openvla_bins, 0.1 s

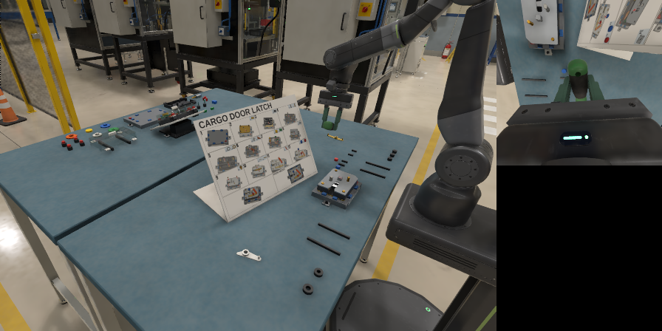R 298 -145 1009, -12 93 35, -87 -27 42, 31. Base. Camera 553, 2 -86 -52

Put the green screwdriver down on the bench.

122 135 149 145 134 120 0 128 128 128
